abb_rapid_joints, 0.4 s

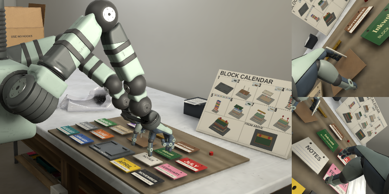R joints 140 -4 -8 121 -9 19 0, 504 -219 72, 1 -1 -100, 100 0 1, 67, tips 13 0 104, 19 79 105, 5 79 105, -8 34 56. L joints 111 -9 40 77 40 6 0, 596 -12 23, 0 0 -100, -100 1 0, 77, tips 13 5 104, 20 -84 105, 5 -84 105, -8 -33 55. Torso joints 657. Base. Camera -303 -1130 566, 61 75 -25, 78 -62 4
T_ROB_R: MoveAbsJ [139.8,-4.3,-7.8,121.4,-8.8,18.9,-0.5], vmax, fine, tool0;
T_ROB_R: g_MoveTo 66.9;
T_ROB_R: Set_thumb [12.8,-0.4,104.4];
T_ROB_R: Set_index [19.4,79.0,105.4];
T_ROB_R: Set_middle [5.1,79.1,105.3];
T_ROB_R: Set_ring [-8.4,34.2,55.7];
T_ROB_L: MoveAbsJ [111.1,-9.4,39.6,76.6,40.4,6.1,0.2], vmax, fine, tool0;
T_ROB_L: g_MoveTo 77.0;
T_ROB_L: Set_thumb [12.9,5.5,104.2];
T_ROB_L: Set_index [19.7,-83.9,105.3];
T_ROB_L: Set_middle [5.2,-84.4,105.2];
T_ROB_L: Set_ring [-8.4,-33.4,55.3];
Set_torso [657.1];
Set_base [0.0,0.0,0.0];

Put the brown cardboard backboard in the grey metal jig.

T_ROB_R: MoveAbsJ [139.7,-4.3,-7.8,121.3,-8.8,18.9,-0.4], vmax, fine, tool0;
T_ROB_R: g_MoveTo 67.2;
T_ROB_R: Set_index [19.3,78.8,105.4];
T_ROB_R: Set_middle [5.1,79.3,105.3];
T_ROB_R: Set_ring [-8.4,33.4,56.2];
T_ROB_L: MoveAbsJ [110.9,-9.4,39.4,76.5,40.2,6.3,0.2], vmax, fine, tool0;
T_ROB_L: g_MoveTo 71.9;
T_ROB_L: Set_thumb [12.9,0.4,104.2];
T_ROB_L: Set_index [19.7,-79.9,105.3];
T_ROB_L: Set_middle [5.3,-80.3,105.0];
T_ROB_L: Set_ring [-8.4,-33.4,55.2];
Set_base [0.0,0.1,0.0];
